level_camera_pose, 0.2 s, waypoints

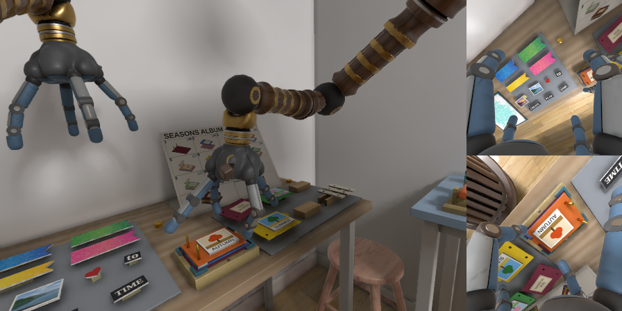R -25 243 474, -16 99 1, -58 -10 81, 98, tips 0 -59 179, 146 0 158, 0 59 179, -143 0 160. L -339 14 486, 0 100 6, 71 -4 70, 195, tips 0 110 179, 110 0 179, 0 -110 179, -110 0 179. Base. Camera 1125, -2 19 98, 100 8 0
R494561368484599501442490581098t500500500i500500500m500500500r500500500 L415504371500600506571496570195t500500500i500500500m500500500r500500500 B500500500

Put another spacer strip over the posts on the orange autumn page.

R503560375473596503444482581098r497500497 L415503371500600506571496570195
